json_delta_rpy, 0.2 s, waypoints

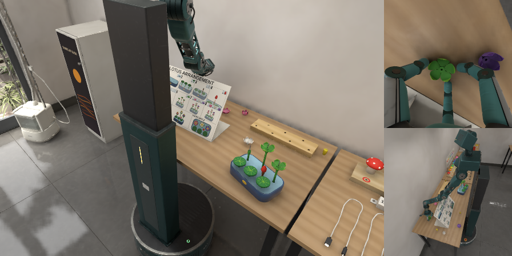R 467 197 18, 0 0 -100, 26 -97 0, 58, tips 0 -53 153, 26 15 154, -25 15 153. Base. Camera -657 -674 845, 62 50 -61, 63 -77 1

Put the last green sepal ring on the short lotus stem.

{"arm": {"grip": 0.34, "thumb": {"thumb_x": 0.0, "thumb_y": 0.1, "thumb_z": 0.4}, "index": {"index_x": -4.8, "index_y": -2.9, "index_z": -1.0}, "middle": {"middle_x": 4.7, "middle_y": -2.8, "middle_z": -0.8}}}
